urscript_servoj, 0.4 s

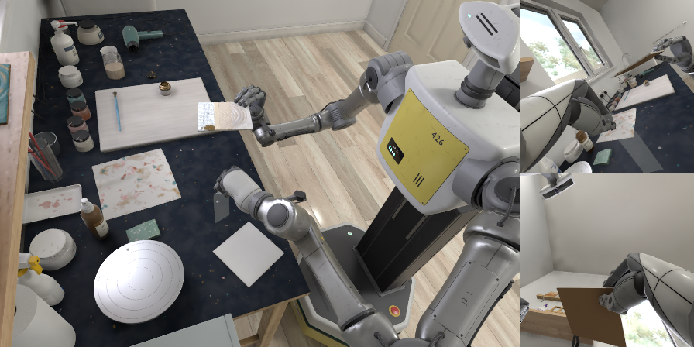R joints -12 31 -1 109 8 62 34, 459 -356 264, 73 57 37, -35 -14 92, 0, tips 17 40 134, 23 57 136, 8 54 135, -11 52 131. L joints 64 43 -73 118 23 -27 57, 584 -101 222, 19 -51 -84, -41 73 -55, 0, tips 17 -43 135, 18 -56 136, 7 -49 68, -11 -47 60. Torso joints 672. Camera 744 410 927, -28 -58 -76, -94 34 9
servoj([-0.2123, 0.5327, -0.0184, 1.8980, 0.1481, 1.0807, 0.5852]) # right
rq_move(255) # right
set_thumb([0.017, 0.040, 0.134]) # right
set_index([0.023, 0.057, 0.136]) # right
set_middle([0.008, 0.054, 0.135]) # right
set_ring([-0.011, 0.052, 0.131]) # right
servoj([1.1084, 0.7584, -1.2744, 2.0559, 0.4029, -0.4678, 1.0003]) # left
rq_move(255) # left
set_thumb([0.017, -0.043, 0.135]) # left
set_index([0.018, -0.056, 0.136]) # left
set_middle([0.007, -0.049, 0.068]) # left
set_ring([-0.011, -0.047, 0.060]) # left
set_torso([0.672])

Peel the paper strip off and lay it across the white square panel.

servoj([-0.2114, 0.5318, -0.0187, 1.8979, 0.1482, 1.0817, 0.5846]) # right
set_thumb([0.010, 0.060, 0.126]) # right
set_index([0.022, 0.043, 0.129]) # right
set_middle([0.006, 0.047, 0.131]) # right
set_ring([-0.011, 0.049, 0.130]) # right
servoj([1.0977, 0.7624, -1.2731, 2.0618, 0.3956, -0.4675, 0.9987]) # left
set_thumb([0.020, -0.064, 0.127]) # left
set_index([0.022, -0.035, 0.127]) # left
set_middle([0.007, -0.048, 0.068]) # left
